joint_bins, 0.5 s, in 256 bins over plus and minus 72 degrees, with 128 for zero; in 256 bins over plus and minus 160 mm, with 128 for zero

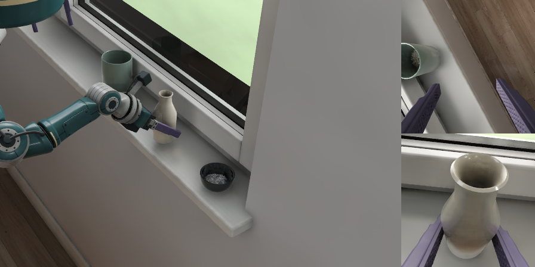R joints 2 49 4 101 -134 52 5, 450 -373 47, 78 2 -63, 2 -100 -1, 57. L joints 90 18 -66 96 91 -100 144, 338 3 193, 8 -23 -97, -90 39 -17, 80. Torso joints 744. Camera -210 -1263 843, 53 61 -59, 79 -61 7

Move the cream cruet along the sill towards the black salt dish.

135 131 127 110 137 121 116 143 128 128 128 128 128 128 128 255 128
